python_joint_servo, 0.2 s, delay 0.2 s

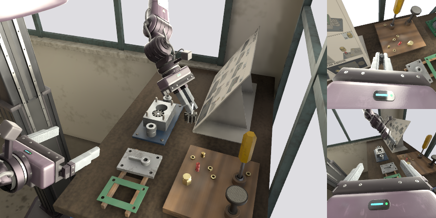R joints 64 68 -108 97 -15 52 -144, 385 -146 1059, -8 95 -29, 100 8 -3, 110. L joints 34 66 -86 112 6 -41 -102, 468 226 963, 67 -9 -73, -13 -99 0, 11. Torso joints 931. Base. Camera 788 -380 1463, -46 66 -60, 82 58 0
right.servo_j([1.116, 1.179, -1.884, 1.696, -0.257, 0.913, -2.510])
right.gripper.move(0.110)
left.servo_j([0.599, 1.147, -1.503, 1.956, 0.111, -0.713, -1.776])
left.gripper.move(0.011)
torso.move(0.931)
base.move(0.000, 0.000, 0.000)

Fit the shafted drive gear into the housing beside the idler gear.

right.servo_j([1.116, 1.178, -1.884, 1.695, -0.257, 0.913, -2.510])
left.servo_j([0.411, 1.254, -1.644, 2.107, 0.591, -0.782, -1.970])
left.gripper.move(0.000)
